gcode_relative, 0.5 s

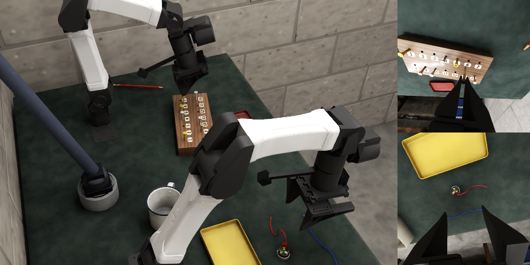R 398 -296 917, -6 -1 -100, 9 100 -2, 75. L 308 228 897, 25 -7 -97, 24 97 -1, 10. Camera -10 -806 1742, 24 69 -68, 94 -34 0

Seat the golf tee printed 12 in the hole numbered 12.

T2 G91 G1 X33.5 Y-29.3 Z-2.5 A-1.3 B1.3 C0.2 S5.6
